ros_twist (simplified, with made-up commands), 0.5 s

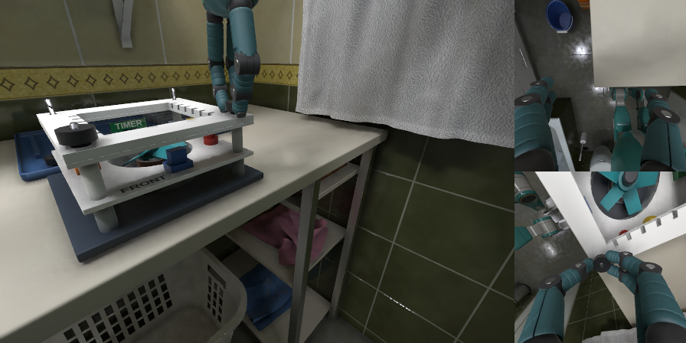R 395 -224 851, -1 -1 -100, 94 -34 -1, 15, tips 0 -16 145, 12 15 146, -12 16 146. L 382 269 904, 0 0 -100, 0 -100 0, 126, tips 0 75 145, 12 -74 147, -12 -74 147. Base. Head -40 26. Camera 160 -59 896, 69 -58 -44, -64 -77 0

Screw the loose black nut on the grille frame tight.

right_twist: {linear: {x: 0.004, y: 0.002, z: 0.000}, angular: {x: -0.02, y: -0.02, z: -2.10}}
right_gripper: {position: 0.000}
right_thumb: {thumb_x: 0.000, thumb_y: -0.011, thumb_z: 0.004}
right_index: {index_x: 0.000, index_y: 0.008, index_z: 0.003}
right_middle: {middle_x: 0.000, middle_y: 0.009, middle_z: 0.002}
left_twist: {linear: {x: 0.000, y: 0.000, z: 0.000}, angular: {x: 0.00, y: 0.00, z: 0.00}}
left_gripper: {position: 0.126}
left_thumb: {thumb_x: 0.000, thumb_y: 0.000, thumb_z: 0.000}
left_index: {index_x: 0.000, index_y: 0.000, index_z: 0.000}
left_middle: {middle_x: 0.000, middle_y: 0.000, middle_z: 0.000}
cmd_vel: {linear: {x: 0.000, y: 0.000}, angular: {z: 0.000}}
head: {pan: 0.00, tilt: 0.00}
